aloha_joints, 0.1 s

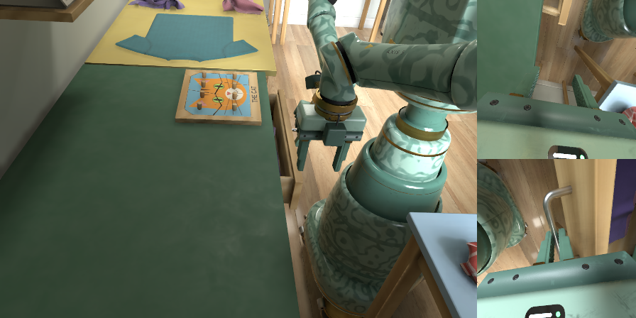R joints 46 14 -110 87 44 -80 38, 307 -41 683, 29 -1 -96, 96 -6 29, 10. L joints 71 56 -100 116 87 -83 -2, 361 253 860, 0 0 -100, -100 4 0, 60. Torso joints 385. Base. Camera 577 760 1307, -9 -76 -65, -100 7 5
[1.241, 0.980, -1.752, 2.027, 1.523, -1.449, -0.040, 0.55, 0.809, 0.239, -1.914, 1.519, 0.760, -1.402, 0.666, 0.09, 0.385, 0.000, 0.000, 0.000]

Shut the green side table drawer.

[1.240, 0.980, -1.752, 2.025, 1.523, -1.448, -0.042, 0.55, 0.813, 0.239, -1.911, 1.509, 0.746, -1.394, 0.671, 0.07, 0.385, 0.000, 0.000, 0.000]
